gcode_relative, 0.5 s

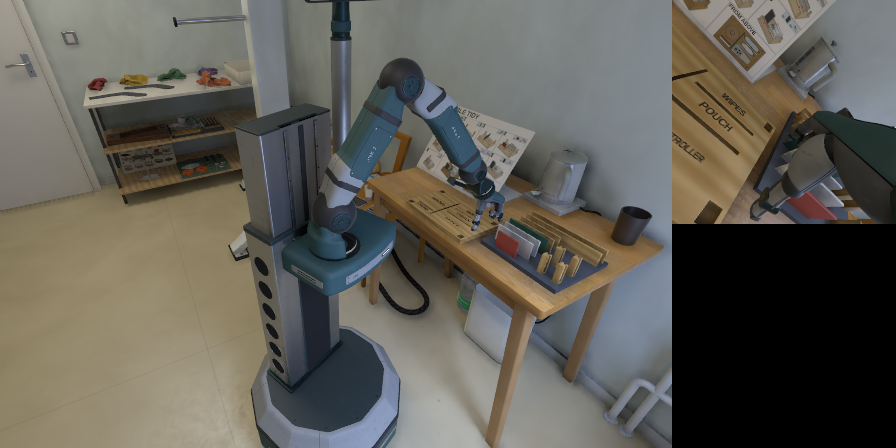R 305 462 815, 8 -3 -100, 38 92 0, 68, tips 15 -10 124, 15 102 125, 6 44 74. Base. Camera 593 -589 1475, -55 62 -56, 75 66 -2

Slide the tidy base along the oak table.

G91 G1 X-0.5 Y0.6 Z-36.9 A0.2 B-0.6 C0.7 S67.8
